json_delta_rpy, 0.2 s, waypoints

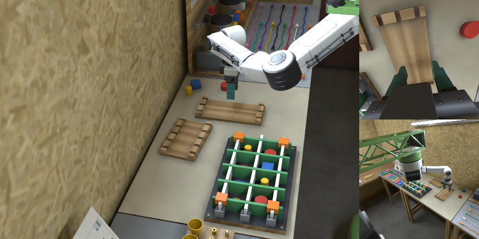R 760 -13 83, -1 0 -100, 2 -100 0, 58. Base. Camera 474 1520 1081, 25 -77 -59, -96 -28 -4

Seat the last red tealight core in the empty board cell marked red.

{"arm": {"position": {"x": 20.8, "y": -51.5, "z": -9.1}, "rotation": {"roll": -0.1, "pitch": -0.5, "yaw": -0.2}}, "base": {"forward": 0.3, "left": -0.2, "turn_left": 0.0}}
